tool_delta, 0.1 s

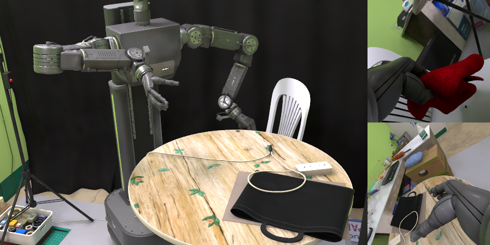R -66 510 1338, 92 30 -26, -37 39 -84, 81, tips 13 -10 103, 18 89 104, 3 90 105, -11 90 102, -24 88 86. L 271 937 1830, 27 96 -8, -66 25 71, 12, tips 11 -25 104, 19 -50 106, 3 -49 107, -11 -42 103, -24 -42 92. Camera 1530, -2 42 91, 100 4 0

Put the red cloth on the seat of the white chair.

R500500500500500500500 L503519534499500499488t507460478i497524488m501517492r501506496l500500500
